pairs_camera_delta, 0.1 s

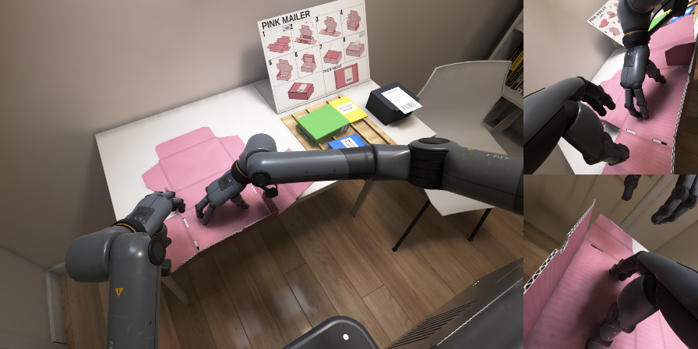R -101 102 798, -4 58 81, -94 26 -23, 96, tips 17 -13 122, 29 106 124, 6 109 124, -13 40 66. L -204 112 659, 4 40 91, -18 90 -39, 60, tips 17 -9 123, 27 -85 125, 6 -85 125, -16 -85 121. Base. Camera 1501, 0 -59 -81

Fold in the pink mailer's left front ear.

R: position x=+4 y=+13 z=+18 rotation rx=-0.9 ry=+0.8 rz=-0.5 grip=-8 thumb thumb_x=+3 thumb_y=+19 thumb_z=+5 index index_x=+0 index_y=-1 index_z=+1 middle middle_x=+0 middle_y=-14 middle_z=+3 ring ring_x=+0 ring_y=+0 ring_z=+0 | L: position x=-3 y=-1 z=+3 rotation rx=-0.1 ry=+0.1 rz=-0.1 grip=+1 thumb thumb_x=+0 thumb_y=+0 thumb_z=+0 index index_x=+0 index_y=+0 index_z=+0 middle middle_x=+0 middle_y=+0 middle_z=+0 ring ring_x=+0 ring_y=+0 ring_z=+0 | base forward=+0 left=+0 turn_left=+0.0
